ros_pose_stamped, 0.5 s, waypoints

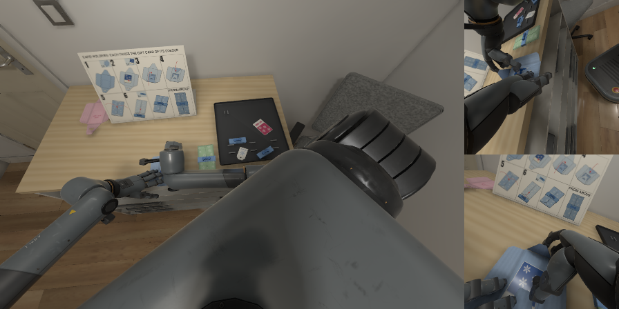R 516 -13 871, 15 29 -95, 83 -56 -4, 34, tips 17 12 111, 27 80 113, 6 44 75, -13 40 66. L 441 159 871, 5 25 -97, -16 96 24, 48, tips 71 -87 87, 34 -146 92, 6 -158 93, -22 -148 93. Base. Camera 100 -38 1529, 36 -27 -89, -61 -79 0
right_pose: {position: {x: 0.5158, y: -0.0125, z: 0.8714}, orientation: {x: -0.873, y: -0.459, z: -0.135, w: 0.095}}
right_gripper: {position: 0.0338}
right_thumb: {thumb_x: 0.0168, thumb_y: 0.0116, thumb_z: 0.1111}
right_index: {index_x: 0.0269, index_y: 0.0801, index_z: 0.1125}
right_middle: {middle_x: 0.0056, middle_y: 0.0437, middle_z: 0.0748}
right_ring: {ring_x: -0.0131, ring_y: 0.0400, ring_z: 0.0664}
left_pose: {position: {x: 0.4413, y: 0.1589, z: 0.8714}, orientation: {x: -0.079, y: 0.988, z: 0.125, w: 0.037}}
left_gripper: {position: 0.0481}
left_thumb: {thumb_x: 0.0709, thumb_y: -0.0872, thumb_z: 0.0866}
left_index: {index_x: 0.0338, index_y: -0.1461, index_z: 0.0924}
left_middle: {middle_x: 0.0056, middle_y: -0.1575, middle_z: 0.0929}
left_ring: {ring_x: -0.0223, ring_y: -0.1476, ring_z: 0.0926}
base: {forward: 0.0000, left: 0.0000, turn_left: 0.000}

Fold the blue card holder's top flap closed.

right_pose: {position: {x: 0.5147, y: -0.0099, z: 0.8637}, orientation: {x: -0.884, y: -0.434, z: -0.144, w: 0.097}}
right_gripper: {position: 0.0346}
right_thumb: {thumb_x: 0.0165, thumb_y: 0.0113, thumb_z: 0.1119}
right_index: {index_x: 0.0271, index_y: 0.0789, index_z: 0.1116}
right_middle: {middle_x: 0.0056, middle_y: 0.0437, middle_z: 0.0741}
right_ring: {ring_x: -0.0133, ring_y: 0.0400, ring_z: 0.0665}
left_pose: {position: {x: 0.4419, y: 0.1597, z: 0.8703}, orientation: {x: -0.076, y: 0.987, z: 0.134, w: 0.038}}
left_gripper: {position: 0.0472}
left_index: {index_x: 0.0338, index_y: -0.1459, index_z: 0.0927}
left_middle: {middle_x: 0.0056, middle_y: -0.1532, middle_z: 0.1015}
left_ring: {ring_x: -0.0223, ring_y: -0.1469, ring_z: 0.0927}
